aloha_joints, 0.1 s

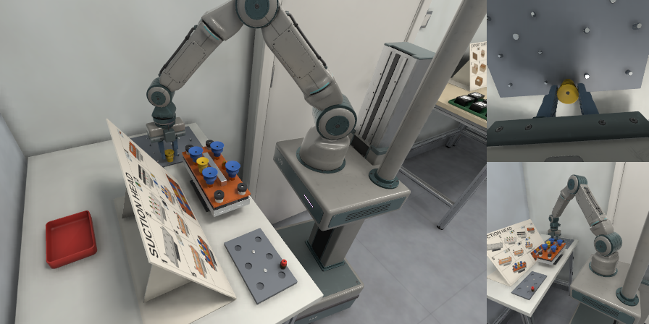R joints 23 37 3 103 -3 40 62, 539 -183 38, 0 0 -100, -99 -17 0, 31. Torso joints 526. Base. Camera 586 590 621, -30 -72 -63, -94 33 7
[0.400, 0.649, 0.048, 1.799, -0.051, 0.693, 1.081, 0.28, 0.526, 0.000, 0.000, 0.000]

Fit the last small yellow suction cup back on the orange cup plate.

[0.400, 0.579, 0.048, 1.781, -0.043, 0.779, 1.074, 0.00, 0.526, 0.000, 0.000, 0.000]
